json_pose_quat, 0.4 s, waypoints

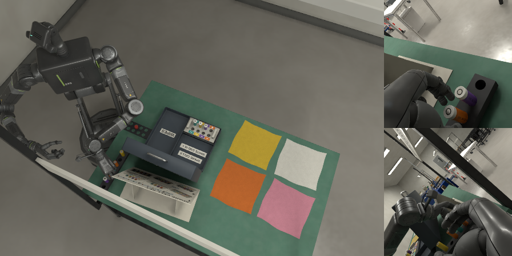R 389 -169 989, -10 99 0, 99 10 0, 36, tips 15 21 124, 24 72 125, 6 72 125, -10 40 66, -21 39 60. L 573 34 869, 0 -1 -100, -95 -30 0, 36, tips 15 -21 125, 24 -72 126, 6 -73 125, -10 -40 66, -21 -39 60. Base. Camera 1252 339 2564, -43 12 -90, 30 95 -1
{"right": {"position": [0.389, -0.169, 0.989], "rotation": [0.524, -0.474, -0.525, -0.474], "gripper": 0.036, "thumb": [0.015, 0.021, 0.124], "index": [0.024, 0.072, 0.125], "middle": [0.006, 0.072, 0.125], "ring": [-0.010, 0.040, 0.066], "little": [-0.021, 0.039, 0.060]}, "left": {"position": [0.573, 0.034, 0.869], "rotation": [0.002, 0.805, -0.593, 0.002], "gripper": 0.036, "thumb": [0.015, -0.021, 0.125], "index": [0.024, -0.072, 0.126], "middle": [0.006, -0.073, 0.125], "ring": [-0.010, -0.040, 0.066], "little": [-0.021, -0.039, 0.060]}, "base": [0.000, 0.000, 0.000]}

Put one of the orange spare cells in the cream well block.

{"right": {"position": [0.389, -0.170, 0.989], "rotation": [0.524, -0.474, -0.526, -0.474], "index": [0.024, 0.073, 0.125], "ring": [-0.010, 0.041, 0.066]}, "left": {"gripper": 0.019, "thumb": [0.015, -0.029, 0.125], "index": [0.024, -0.062, 0.126], "middle": [0.006, -0.064, 0.125], "ring": [-0.010, -0.040, 0.067]}}
